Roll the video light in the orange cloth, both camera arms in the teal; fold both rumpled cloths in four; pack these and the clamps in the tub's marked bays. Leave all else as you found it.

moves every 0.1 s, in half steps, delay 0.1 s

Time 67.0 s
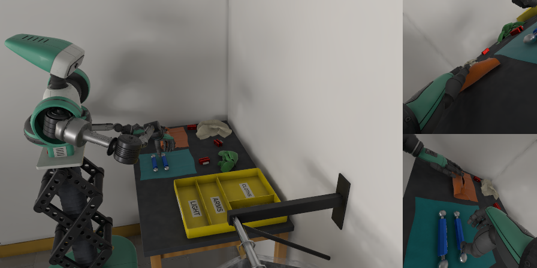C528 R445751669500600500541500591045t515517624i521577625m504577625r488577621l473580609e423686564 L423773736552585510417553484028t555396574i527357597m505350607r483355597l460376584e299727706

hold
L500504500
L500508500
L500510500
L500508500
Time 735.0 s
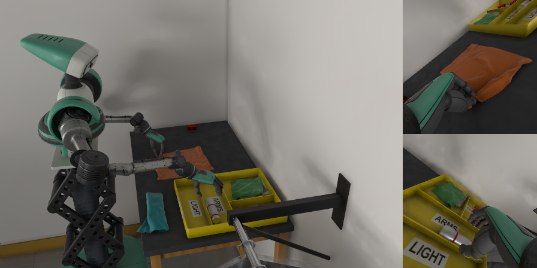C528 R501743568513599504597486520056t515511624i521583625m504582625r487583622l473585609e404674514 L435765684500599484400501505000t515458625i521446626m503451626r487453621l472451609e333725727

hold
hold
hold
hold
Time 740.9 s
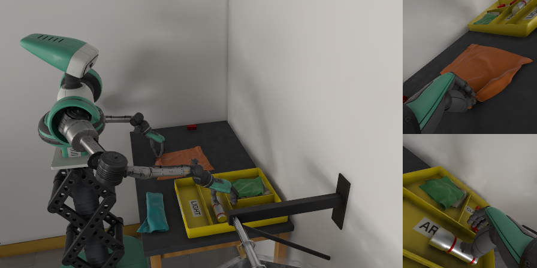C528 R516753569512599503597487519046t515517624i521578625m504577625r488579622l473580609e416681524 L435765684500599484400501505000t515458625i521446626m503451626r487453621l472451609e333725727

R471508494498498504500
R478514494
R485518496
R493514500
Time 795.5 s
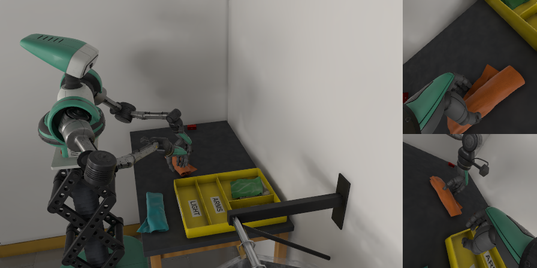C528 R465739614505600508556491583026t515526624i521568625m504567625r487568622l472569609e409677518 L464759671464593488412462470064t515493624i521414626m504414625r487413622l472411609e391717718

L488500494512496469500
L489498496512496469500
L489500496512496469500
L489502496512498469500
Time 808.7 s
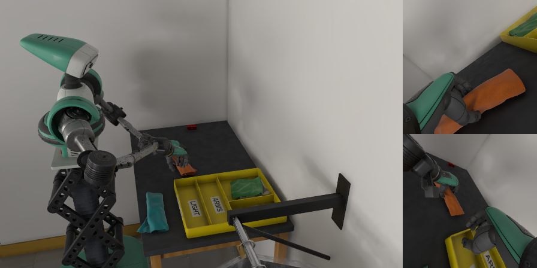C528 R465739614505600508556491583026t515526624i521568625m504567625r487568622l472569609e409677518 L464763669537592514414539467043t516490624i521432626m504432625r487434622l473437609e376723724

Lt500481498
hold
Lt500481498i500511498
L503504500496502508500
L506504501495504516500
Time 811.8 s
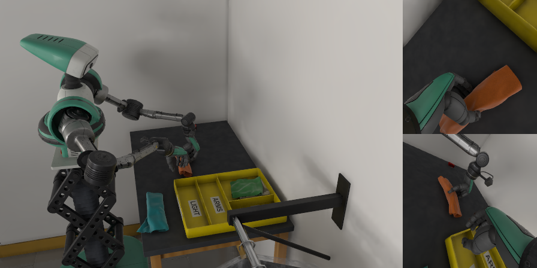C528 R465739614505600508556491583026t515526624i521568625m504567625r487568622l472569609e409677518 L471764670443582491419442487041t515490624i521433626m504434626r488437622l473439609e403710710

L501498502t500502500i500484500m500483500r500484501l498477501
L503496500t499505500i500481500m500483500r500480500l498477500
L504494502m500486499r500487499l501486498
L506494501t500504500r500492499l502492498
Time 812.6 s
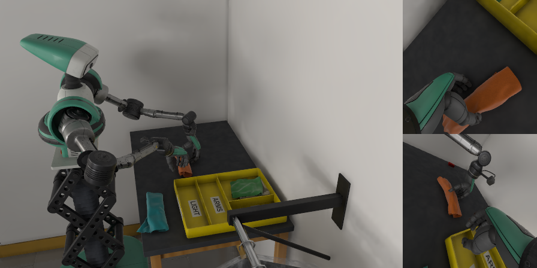C528 R465739614505600508556491583026t515526624i521568625m504567625r487568622l472569609e409677518 L472762670443582491419442487068t515494624i521411625m504412625r488412622l473410609e404709710

L508484501
L511476502
L511476502
L506486501
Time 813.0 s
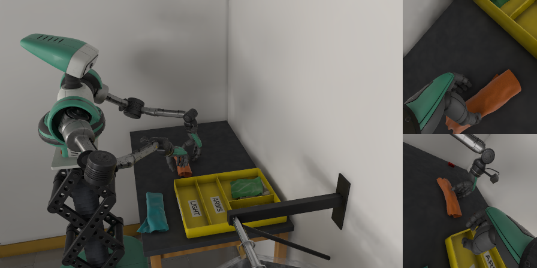C528 R465739614505600508556491583026t515526624i521568625m504567625r487568622l472569609e409677518 L474759670443582491419443487066t515494624i521412625m504412625r488412622l473410609e405707710

hold
hold
hold
R501500504498502501500t500494500i500505500m500506500r500506500l500506500 L500482510501500492500
R502500509498506501500t500489500i500511500m500512500r500511500l501511500 L498466521502502483500
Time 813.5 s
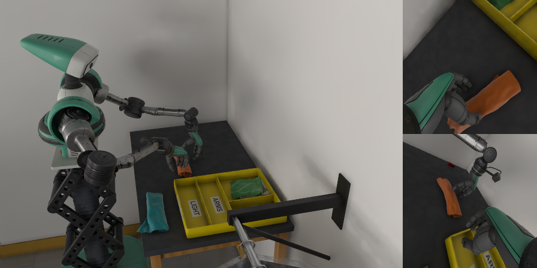C528 R465739614505600508556491583026t515526624i521568625m504567625r487568622l472569609e409677518 L475758670443582491419442487066t515494624i521412625m504412625r488412622l473410609e406706709

R503500520498510501500t500484500i500516500m500516500r500516500l501513500 L495454536504504475500
R503504530497514500500t500484500i500516500m500516500r501515500l501513500 L488454547504506469500
R504506545497520500500i500510500m500510500 L479458558502508466500e441504582
R506508558500524500500r500505500e544526542 L470466567502510466500
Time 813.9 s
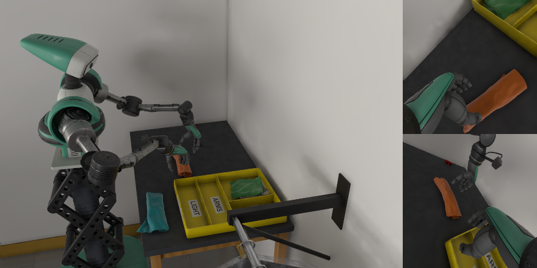C528 R466739618505600506561492579058t515511624i521584626m504584625r487584622l473585609e412679520 L474750677457590494411457488066t515494624i521412625m504412625r488412622l473410609e400708719

R507510572500528500500l500501500 L464472575503512468500
R506512581498528501500l499502499 L458476577503512468500
R505514586498528501500 L456482575502512469500
R503514588498528501500 L457488572502514469500
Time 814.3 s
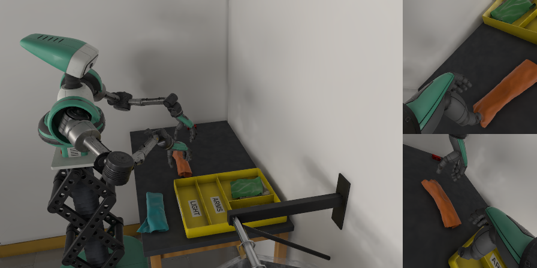C528 R467741631505600505574493566068t515505624i521588625m504588625r487589622l473589609e422686531 L468744691480598498402480494066t515494624i521412625m504412625r488412622l473410609e384707737

R500514587500526500500l500501500 L460492567501514472500
R498514584500526500500e536534595 L464496562500514473500
R495514584498526501500 L466500558499514476500
R495514584497526500500 L466500555499514476500
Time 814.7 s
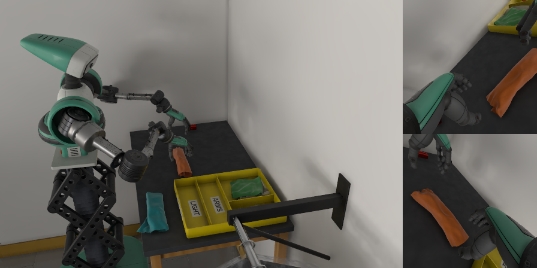C528 R467744649505600503586494551068t515505624i521588625m504588625r487589622l472591609e431695549 L461742705501600499400501504066t515494624i521412625m504412625r488412622l473410609e363701750

R492518583498526501500 L468500551499516476500
R499498498500498500500 L500498503500500500500
hold
hold
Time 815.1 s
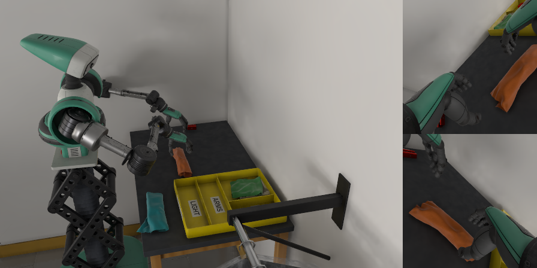C528 R467747661504600502591496540068t515505624i521588625m504588625r487589622l472590609e434699564 L459743709508600498401508509066t515494624i521412625m504412625r488412622l473410609e355696754

hold
L501502502
L501502502500500500500
L504500495
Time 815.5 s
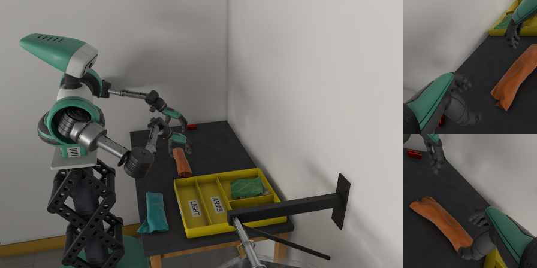C528 R467745657505600502590495544068t515505624i521588625m504588625r487589622l472591609e434698560 L458742709508600498401508509066t515494624i521412625m504412625r488412622l473410609e355696754

L503500488
L504500482
hold
hold
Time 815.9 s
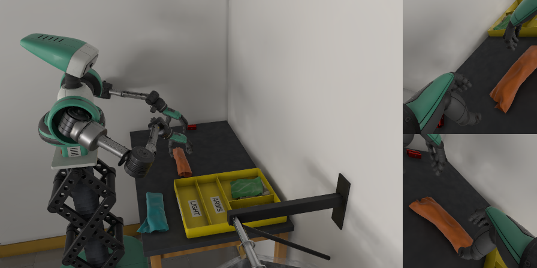C528 R467746657504600502590495544068t515505624i521588625m504588625r487589622l472591609e434698559 L459742708508600498401508509066t515494624i521412625m504412625r488412622l473410609e357698753

L499498498
hold
hold
Le496518491
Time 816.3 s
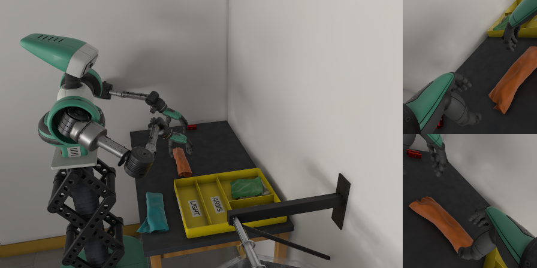C528 R467746657505600502590495544068t515505624i521588625m504588625r487589622l472591609e434698559 L459742707508600498401508509066t515494624i521412625m504412625r488412622l473410609e357698753

Le492542476
L499502498e490560463
Le489566456
Le490570447
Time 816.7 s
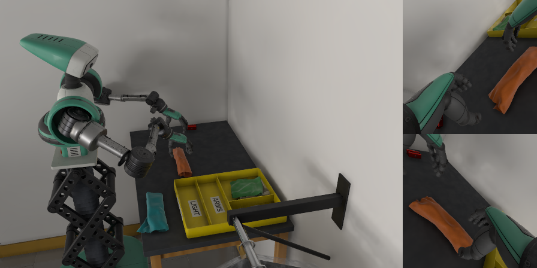C528 R467746657504600502590495544068t515505624i521588625m504588625r487589622l472590609e433698559 L459742707508600498401509509066t515494624i521412625m504412625r488412622l473410609e356705749

Le494570439
L499500498e497568432
L499502498e499566426
L499502498e503562418
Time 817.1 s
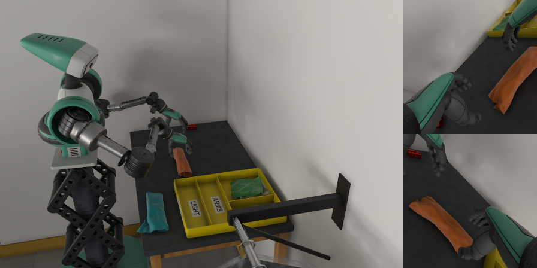C528 R467746657504600502590495544068t515505624i521588625m504588625r487589622l472591609e434698559 L459742707509600498401509509066t515494624i521412625m504412625r488412622l473410609e354719737

L499502498501500502500e508556414
Le513548410
L499500498e510532433
L499500498500500500500e505514466
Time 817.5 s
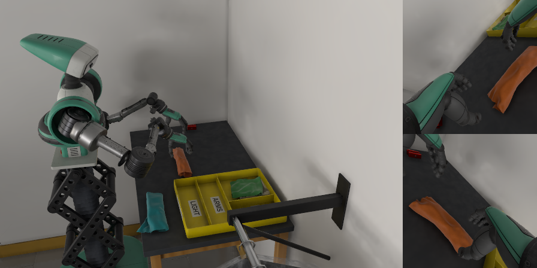C528 R467746657504600502590495544068t515505624i521588625m504588625r487589622l472591609e434698559 L459742707508600499401509508066t515494624i521412625m504412625r488412622l473410609e355730720

hold
hold
hold
hold
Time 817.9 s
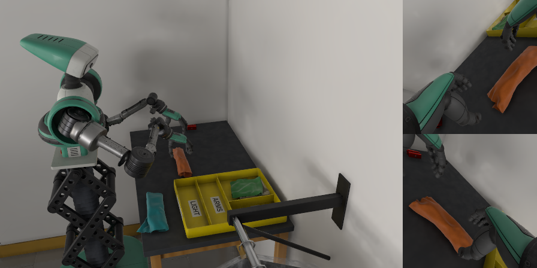C528 R467746657504600502590495544068t515505624i521588625m504588625r487589622l472591609e434698559 L459743707508600499401509508066t515494624i521412625m504412625r488412622l473410609e356732715

R498500511500504500500 L500498503500502500500
R498504524500508500500 L498498507500504497500
R498508537500512500500 L498498514499504496500
R496512541500516500500 L496498518499504496500
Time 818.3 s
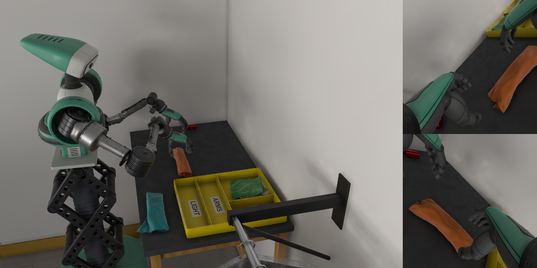C528 R467746660504600502591495541068t515505624i521588625m504588625r487589622l472590609e434699562 L459742708510600499401510510066t515494624i521412625m504412625r488412622l473410609e355732716

R496516541500516500500 L494496519499504496500
R498520537500516500500 L494496519501504494500
R499522536499514498500 L494498522500504493500
R498524534499512498500 L492496526500506493500
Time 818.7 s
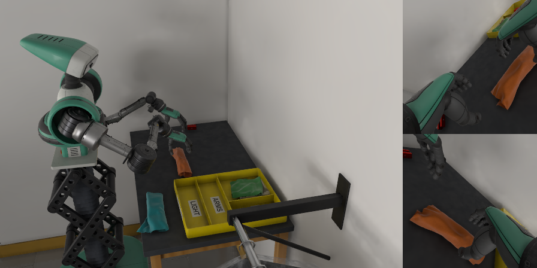C528 R466750668504600502595495530068t515505624i521588625m504588625r487589622l472591609e434702572 L458742711513599498402513513066t515494624i521412625m504412625r488412622l473410609e353732718

R498528531502510499500 L490496530498508491500
R499534528502508499500e492508533 L488496531498508491500
R497538520e494508525 L490496527498506491500
R498538511500504500500 L491498522500504493500
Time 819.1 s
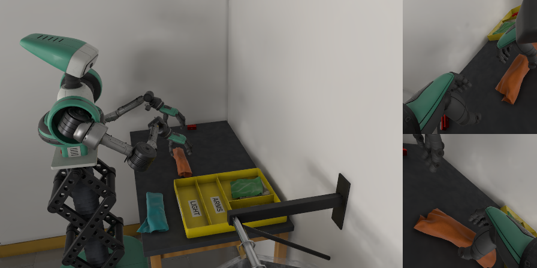C528 R466755674505600501597495524068t515505624i521588625m504588625r487589622l472591609e433705581 L457741717518598497403518517066t515494624i521412625m504412625r488412622l473410609e348730720

R500540503 L494500515498502494500
R500534503 L494500512499502496500
R500528500 L496500508499502496500
R499522498 L496500505
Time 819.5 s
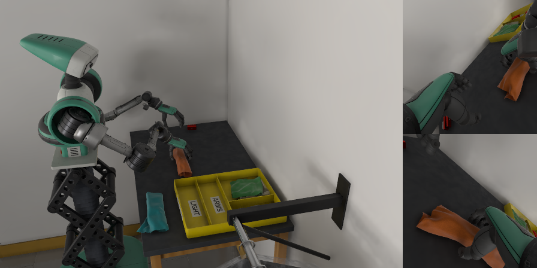C528 R466764675505600501597495522068t515505624i521588625m504588625r487589622l472591609e431707584 L455741720523597495405523519066t515494624i521412625m504412625r488412622l473410609e345730721

R500512500
hold
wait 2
Rt500505500i500495500m500495500r500496500l500494501
hold
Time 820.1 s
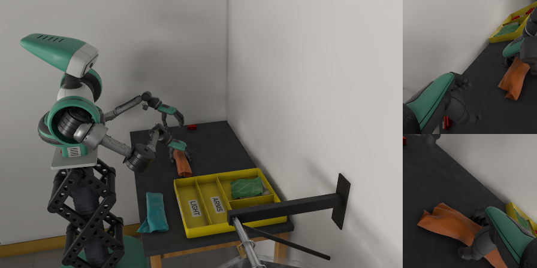C528 R466766675505600501597495522068t515505624i521588625m504588625r487589622l472591609e430708584 L455741721523597495405524520066t515494624i521412625m504412625r488412622l473410609e344730720

Rt500505500i500495500m500495500r500495500l500495500
Rt500505500i500495500m500495500r500495500l500497500
Ri500495500m500495500r500495500l500497500
Rt500504500i500495500m500495500r500495500l500496500
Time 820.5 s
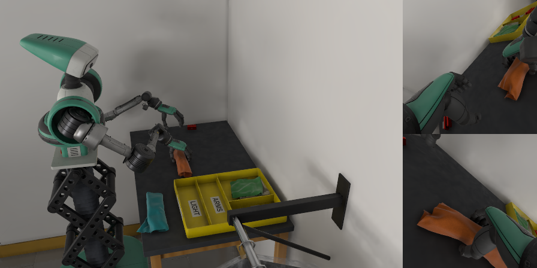C528 R466766675505600501597495522056t515511624i521582626m504582625r487583622l473583609e430708584 L455741721523597495405524520066t515494624i521412625m504412625r488412622l473410609e344730720

Rt500504500i500495500m500495500r500495500
Rt500504500i500495500m500495500r500495500l500497500
R499500498t500504500i500495500m500495500r500495500l500496500
Rt500504500i500494500m500494500r500494500
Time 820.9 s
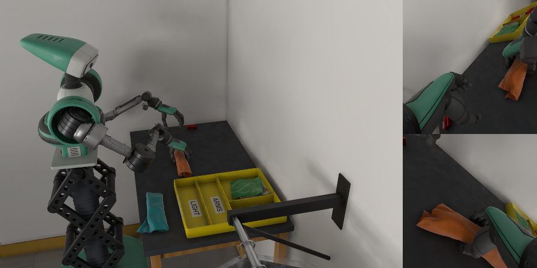C528 R466766675505600501597495522045t515516624i521576626m504576626r487577622l473579609e430708584 L455741721523597495405524520066t515494624i521412625m504412625r488412622l473410609e344730720

Rt500505500i500494500m500494500r500494500l500496500
Rt499501500i500494500m500494500r500494500l500496500
Ri500493499m500493499r500494499l500496500
Ri500492499m500493499r500493499l500496500
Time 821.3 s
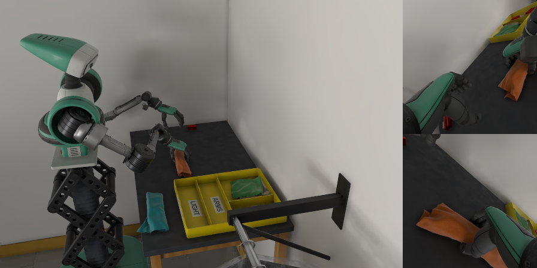C528 R466766675505600501597495522043t516514625i521572626m504572626r487572622l473574609e430708584 L455741721523597495405524520066t515494624i521412625m504412625r488412622l473410609e344730720

Rt500503499i500492499m500493499r500493499l500496500
Rt500503499m500493499l500495500
Rt500503500i500493500m500493500r501494500l500495500
Rm500494499r501494500l500495500
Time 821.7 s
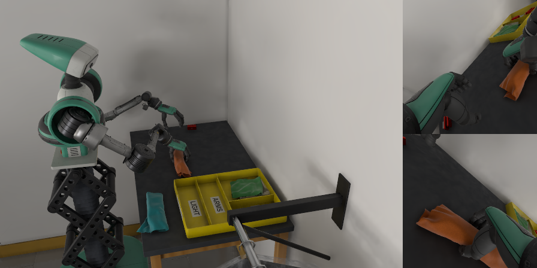C528 R466766675505600501597495522043t515509624i521567626m504566626r487566622l473569610e430708584 L455741721523597495405524520066t515494624i521412625m504412625r488412622l473410609e344730720

Ri500493499m500493499r500494500l500494500
Rt499504500i500491499m500493499r500493499l500494500
Rm500493499r500492499l500494500
Rt499505500i500497499m500492499r501492499l500494500
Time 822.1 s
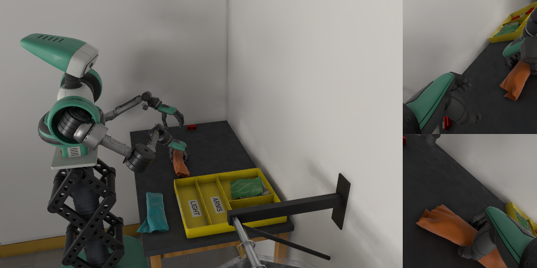C528 R466766675505600501597495522042t516505624i521563626m504561626r487562623l472561610e430708584 L455741721523597495405524520066t515494624i521412625m504412625r488412622l473410609e344730720

Rt500504500m501492499r501492499l500494500
Rm501492499r501497499l500494500
Rl500494499
Rt499512500i499494498m500494496r500495498l501498499
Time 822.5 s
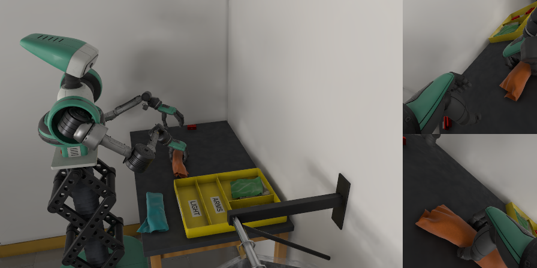C528 R466766675505600501597495522042t517503624i522562626m504557628r487558623l472554610e430708584 L455741721523597495405524520066t515494624i521412625m504412625r488412622l473410609e344730720

Rt499519499i499490497m500493495r500496498l501499499
Rt499524498i499488496m500491495r500496498
Rt499524498i499487496l500499500
Rt498521499i500487497l500498500
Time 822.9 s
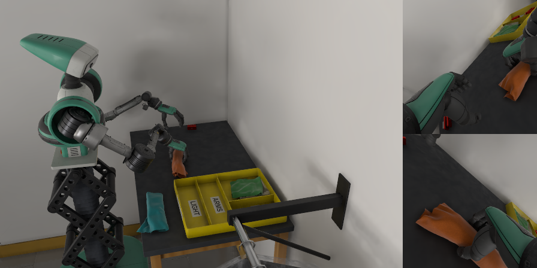C528 R466766675505600501597495522040t518505624i521562626m503557627r487558622l472553609e430708584 L455741721523597495405524520066t515494624i521412625m504412625r488412622l473410609e344730720

Rt498515500i500490498m501492498r501497499
Rt497514500l501497500
Ri499490497m501491497
hold
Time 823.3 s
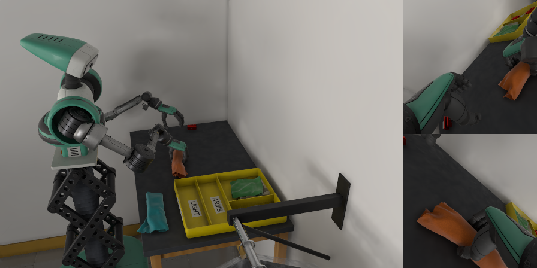C528 R466766675505600501597495522040t518505624i521562627m503557627r487557622l471552610e430708584 L455741721523597495405524520066t515494624i521412625m504412625r488412622l473410609e344730720

hold
R500496500
hold
hold
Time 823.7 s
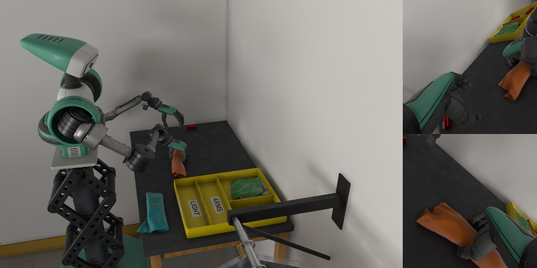C528 R466766675505600501597495522040t518504624i521562627m503556628r488557622l471552610e430708584 L455741721523597495405524520066t515494624i521412625m504412625r488412622l473410609e344730720

hold
R500494500
R500490500
R500488500
R499486498
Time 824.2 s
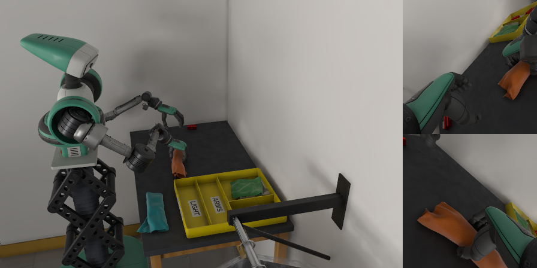C528 R466765675505600501597495522040t518504624i521561627m503556628r488557622l471552610e430708584 L455741721523597495405524520066t515494624i521412625m504412625r488412622l473410609e344730720

R499484498t498517499i500490497
R500482500t498518499i500489497
R500482500t498520499i499488497m502491496
R500482500t498522499i499487496m502490496r500497499l501498499
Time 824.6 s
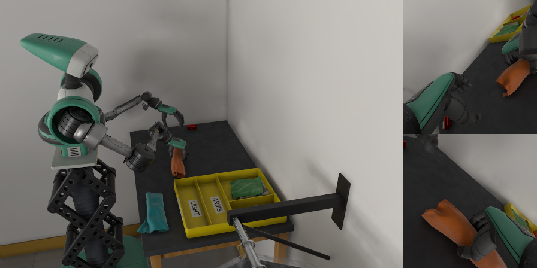C528 R466763675505600501597495522039t518505624i521561626m503556628r488557622l472551610e431708583 L455741721523597495405524520066t515494624i521412625m504412625r488412622l473410609e344730720

R500486500t498524498i499486495m501489495
Rt498526498i499485495
hold
Rr501496498
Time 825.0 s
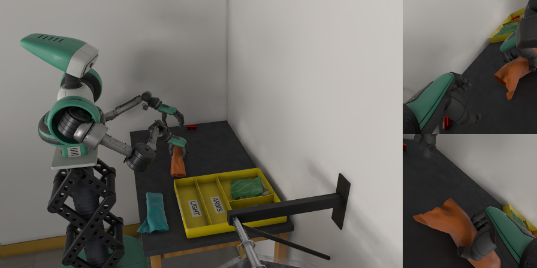C528 R466760675505600501597495522037t518505624i521559626m503556628r487557622l472551610e431707583 L455741721523597495405524520066t515494624i521412625m504412625r488412622l473410609e344730720

hold
hold
Rm502488495r500497499
hold
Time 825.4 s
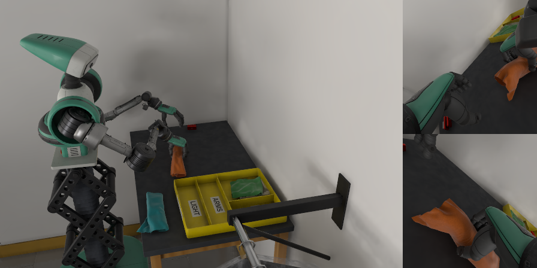C528 R466760675505600501597495522037t519505624i521559626m503556628r488557622l472551610e431707583 L455741721523597495405524520066t515494624i521412625m504412625r488412622l473410609e344730720

hold
hold
hold
hold
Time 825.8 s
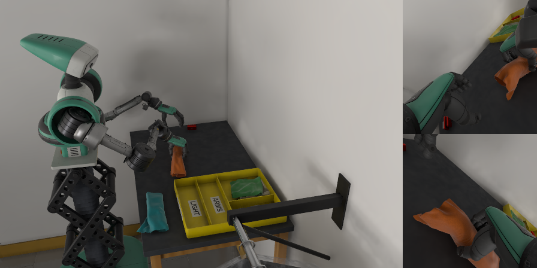C528 R466760675505600501597495522037t519505624i521559626m504556628r487557622l472551610e431707583 L455741721523597495405524520066t515494624i521412625m504412625r488412622l473410609e344730720

hold
hold
hold
hold
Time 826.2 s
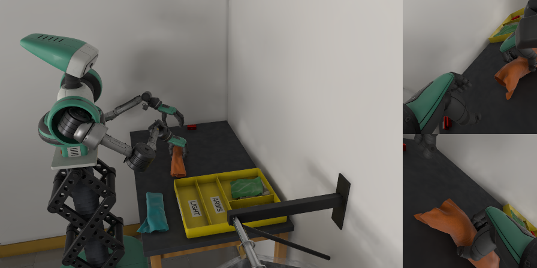C528 R466760675505600501597495522037t519505624i521559626m504556628r487557622l472551610e431707583 L455741721523597495405524520066t515494624i521412625m504412625r488412622l473410609e344730720

hold
hold
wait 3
R496504498
R493508498
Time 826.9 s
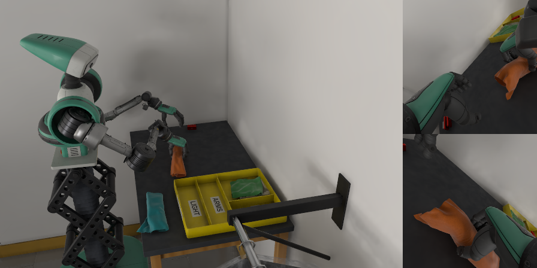C528 R466760675505600501597495522037t519505624i521559626m504556628r487557622l472551610e431707583 L455741721523597495405524520066t515494624i521412625m504412625r488412622l473410609e344730720

R489514498
R489514498e499502498
R489516498
R492512496
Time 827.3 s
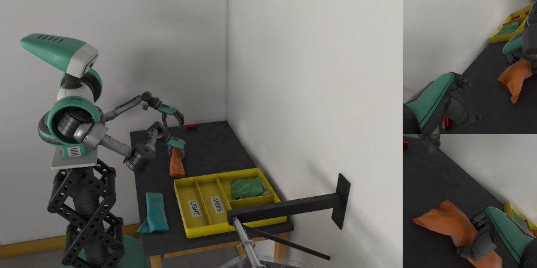C528 R464763675505600501597495522036t519506624i521559626m504555628r487558622l471551610e430708583 L455741721523597495405524520066t515494624i521412625m504412625r488412622l473410609e344730720

R493512498
R496508498
hold
Rt497525498r501497499
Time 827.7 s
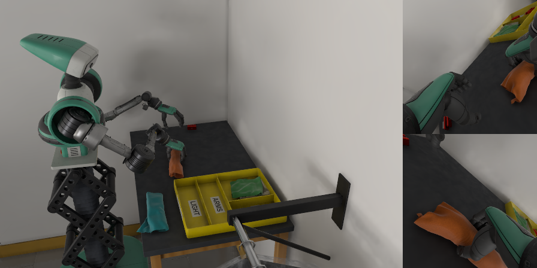C528 R463765675505600501597495522035t519506624i521559626m504554628r487557622l471552610e430709583 L455741721523597495405524520066t515494624i521412625m504412625r488412622l473410609e344730720

hold
hold
R500500500i500487496m500491495l501498499
Rt497519499i500497498m499502498r499505500l499505501
Rt496510500i500513500m499516499r500513500l498519502
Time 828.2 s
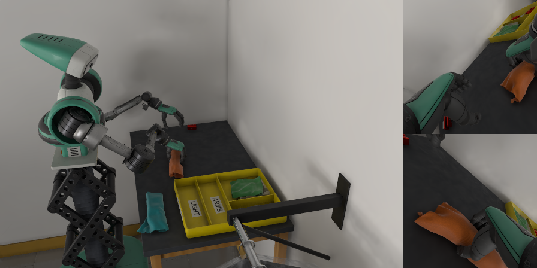C528 R463766675505600501597495522035t519506624i521559626m504554628r488557622l471552610e430709583 L455741721523597495405524520066t515494624i521412625m504412625r488412622l473410609e344730721

Rt496504500i500517499m500525499r500524500l500528500
Rt497499501i500521499m501519498r501521499l501523499
Rt498497500i500516498m501515498r500512499
Rt500499500i500508499m500507499r500505499l502507498
